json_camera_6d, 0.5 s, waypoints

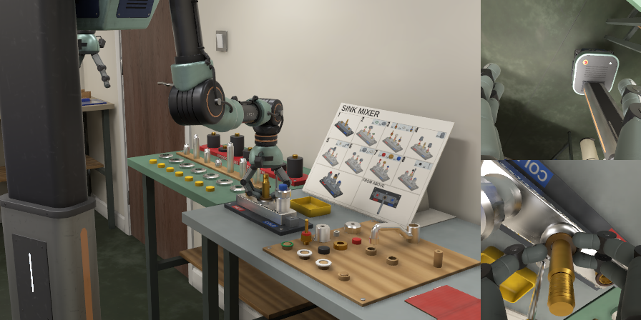R 69 102 1599, 1 97 24, -97 -5 25, 25, tips 0 -22 130, 12 19 130, -12 20 131. L -474 -245 1866, 0 97 24, 87 12 -48, 126, tips 0 75 145, 12 -74 147, -12 -74 147. Base. Camera 531, 0 -97 -24
{"right": {"position": [0.069, 0.102, 1.599], "rotation": [-0.257, 0.234, -0.938, -0.966, -0.054, 0.251], "gripper": 0.025, "thumb": [0.000, -0.022, 0.130], "index": [0.012, 0.019, 0.130], "middle": [-0.012, 0.020, 0.131]}, "left": {"position": [-0.474, -0.245, 1.866], "rotation": [0.499, -0.207, 0.842, 0.867, 0.117, -0.485], "gripper": 0.126, "thumb": [0.000, 0.075, 0.145], "index": [0.012, -0.074, 0.147], "middle": [-0.012, -0.074, 0.147]}, "base": [0.000, 0.000, 0.000]}

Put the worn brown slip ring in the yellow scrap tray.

{"right": {"position": [0.068, 0.060, 1.588], "rotation": [-0.257, 0.233, -0.938, -0.966, -0.057, 0.251], "gripper": 0.010, "thumb": [0.000, -0.014, 0.126], "index": [0.012, 0.012, 0.128], "middle": [-0.012, 0.012, 0.128]}, "left": {"position": [-0.474, -0.245, 1.865], "rotation": [0.499, -0.208, 0.842, 0.867, 0.117, -0.485], "gripper": 0.126, "thumb": [0.000, 0.075, 0.145], "index": [0.012, -0.074, 0.147], "middle": [-0.012, -0.074, 0.147]}, "base": [0.000, 0.000, 0.000]}
